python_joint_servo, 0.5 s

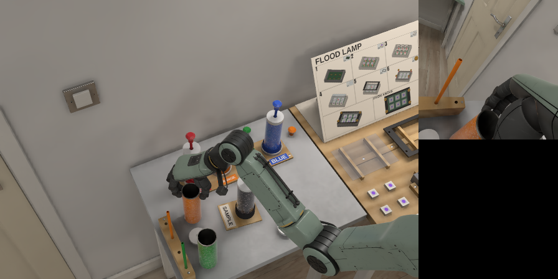R joints -36 25 100 16 -91 -21, 527 421 141, 0 1 -100, 46 89 1, 47, tips 20 21 149, 31 87 150, 8 87 150, -13 48 79. Torso joints 660. Camera -217 495 1339, 60 -11 -79, -21 -98 -2
arm.servo_j([-0.637, 0.438, 1.753, 0.272, -1.588, -0.371])
arm.gripper.move(0.047)
arm.move_thumb(0.020, 0.021, 0.149)
arm.move_index(0.031, 0.087, 0.150)
arm.move_middle(0.008, 0.087, 0.150)
arm.move_ring(-0.013, 0.048, 0.079)
torso.move(0.660)

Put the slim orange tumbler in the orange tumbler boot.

arm.servo_j([-0.559, 0.478, 1.821, 0.319, -1.710, -0.397])
arm.gripper.move(0.030)
arm.move_thumb(0.020, 0.040, 0.146)
arm.move_index(0.030, 0.076, 0.148)
arm.move_middle(0.008, 0.076, 0.147)
arm.move_ring(-0.013, 0.048, 0.073)
